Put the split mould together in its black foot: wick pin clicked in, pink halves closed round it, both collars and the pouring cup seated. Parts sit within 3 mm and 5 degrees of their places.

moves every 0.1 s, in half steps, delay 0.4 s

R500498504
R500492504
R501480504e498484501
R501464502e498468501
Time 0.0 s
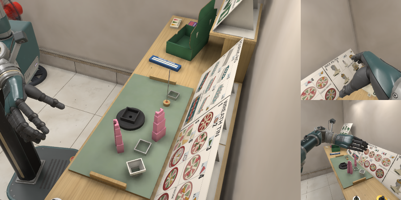C543 R446621362580556480494474404096t515488623i521606624m504606625r487607622l472604602e342621353

R500450504e498456501
R500446504e498456501
R501452504e498458501
R501460502e496462500
R499472503e494468500
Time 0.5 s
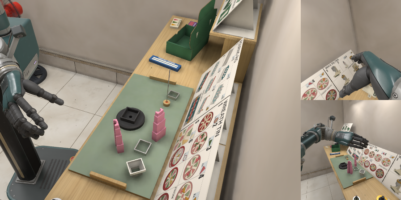C543 R446616361580556480494474404096t515488623i521606624m504606625r487607622l472604602e342618353

hold
hold
R501500504
hold
hold
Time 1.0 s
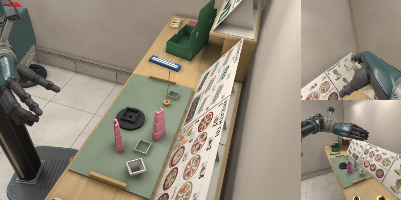C543 R446606361580556480494474404096t515488623i521606624m504606625r487607622l472604602e342607353

B501502501
B503511503
B506526506
B510541509
B513553512
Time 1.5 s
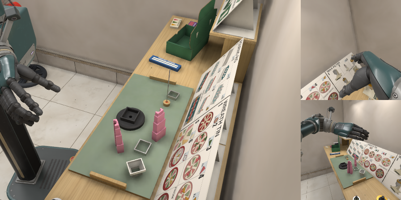C543 R446606361580556480494474404096t515488623i521606624m504606625r487607622l472604602e342606353

B514559514
B514561514
B513556513
B512547510
B508535508
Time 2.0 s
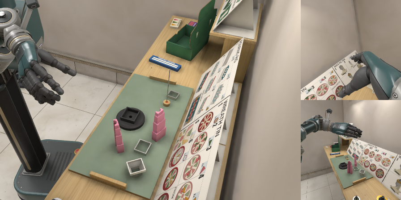C543 R455606381581556482497474404096t515488623i521606624m504606625r487607622l472604602e350606366

B505520505
hold
hold
hold
hold
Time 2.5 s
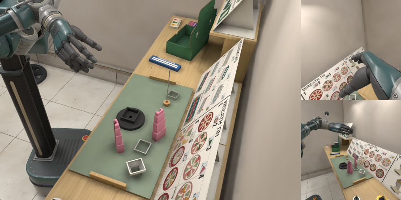C543 R467606410581556485501474404096t515488623i521606624m504606625r487607622l472604602e362607392

hold
hold
hold
hold
hold
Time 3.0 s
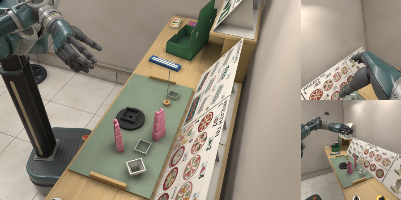C543 R466606409582556485501474403096t515488623i521606624m504606625r487607622l472604602e363606393

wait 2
Ri499500500m500495500r500499500
Ri497500500m500471496r500482501l500495503
Ri495500500m501447477r501452490l503467506
Ri495500500m502448460r502438461l507440489
Rm502469456r502457449l507443460
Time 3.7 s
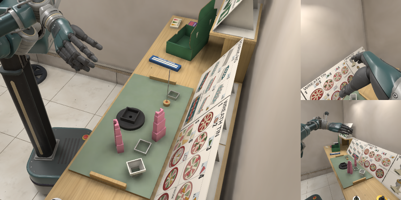C543 R467606409582556485501474404096t515488623i521606624m504606625r487607622l472604602e363606394

Rr501483462l502471455
Rm501498488r501498481l500496471
Rl500501489
Rr500500495l501500496
Rm500500499r500500498
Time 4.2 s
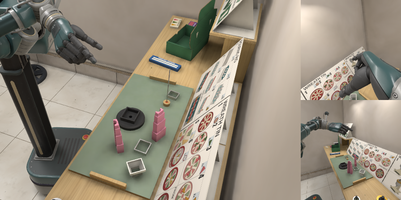C543 R467606409582556485501474404072t515488623i515605624m506546587r489542586l478544591e363606394

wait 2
Rt500505502i500490502
Rt500510501i500484500
Rt500511501i500484497
Rt500511500i500488490
Rt500510495i501489483
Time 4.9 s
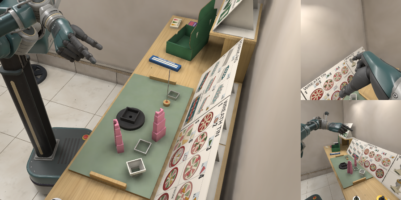C543 R467606409582556485501474404072t515488623i515605624m507544574r490540566l479539560e363606394

Rt500511489i501490487
Rt500512483i501490493
Rt500510487i501490499
Rt501511492i502488500
Rt501510498i500495500
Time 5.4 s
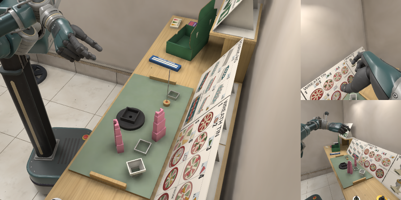C543 R467606409582556485501474404044t515504624i515581615m507544574r490540566l479539560e363606394

Rt502511499i501496500
Rt501508500i500498500
Rt500502500i500497499l500500499
Rt500504497i502489495m500500498r500500498l500500498
Rt500499500i500499500m499500500r500500499l500500499
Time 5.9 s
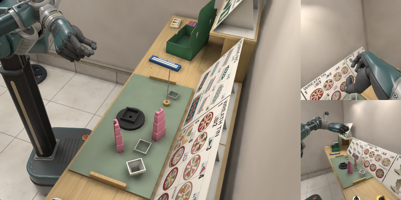C543 R467606409582556485501474404018t516522607i518566608m507544574r490540566l479539560e363606394

Rt500502499i500499500
Rt500500501i499505502m500500501r500500501l500500501
hold
hold
hold
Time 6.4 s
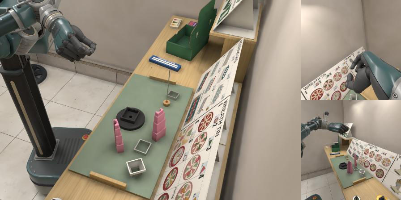C543 R467606409582556485501474404006t517530605i519558605m506544573r490540565l478539559e363606394

hold
R500498506
hold
R500498506
hold
hold
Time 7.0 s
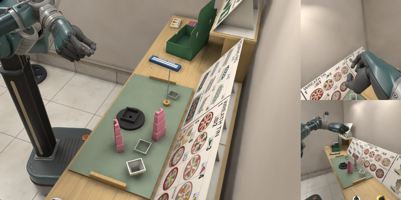C543 R467606409582556485501474404008t517530606i518563607m506544574r490540566l478539560e363606394

hold
R501500504
R507500502502498499500
R515504500505496496500
R522506497509494495500
R530510497512492492500
R539512496516490491500
R547516496518486490500
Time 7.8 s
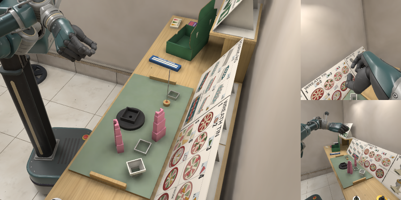C543 R467606410582556487501475403008t517530606i518563607m506544574r490540566l478539560e364606393

R554520498517484488500
R561524500519482488500e519538488
R568528502522482485500e527542487
R573530506522480484500e532542488
R578534515522476485500e534540489
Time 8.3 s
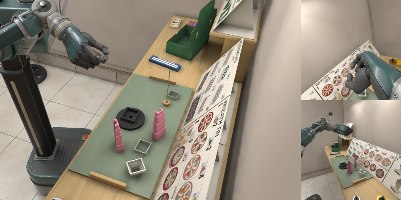C543 R477609408586550501509487401008t517530606i518563607m506544574r490540566l478539560e367613391

R581536523520474485500e541538491
R583540530520472485500e544534492
R584546540519470486500e548530493
R582548552519468486500e554528498
R579550563515468487500e559528500
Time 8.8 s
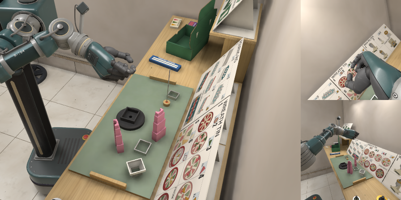C543 R496617410589536526527503404008t517530606i518563607m506544574r490540566l478539560e375623387

R573552571513466488500
R567554579510464491500
R558556584506462492500e563522507
R549556589504460492500
R537554591500460494500e560492510
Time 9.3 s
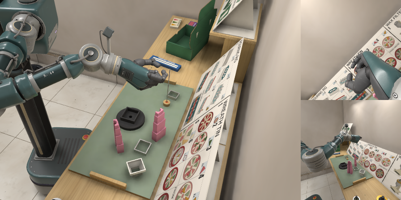C543 R517629422582520554553513416008t517530606i518563607m506544574r490540566l478539560e390632386

R526560588499460496500
R518554584495460497500
R510560579492460501500
R502552566490464501500e553440521
R494550554490466503500e546456519
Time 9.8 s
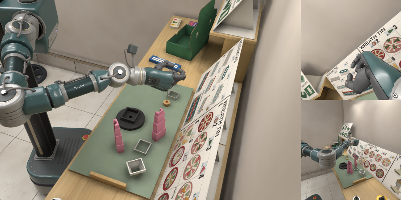C543 R530643444560513579578512439008t517530606i518563607m506544574r490540566l478539560e406637389

R488552548489468506500e540472519
R485554538488470508500
R484544530487474506500
R485534519489478506500
R485526513491480505500
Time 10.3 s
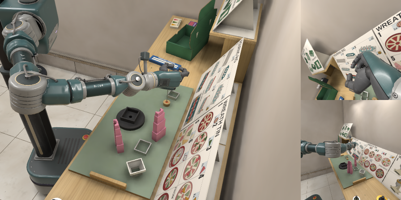C543 R531656461531518593594510467008t517530606i518563607m506544574r490540566l478539560e420629393

R486520509493484504500
R490516507492488502500
R491510505494492502500
R495504504
hold
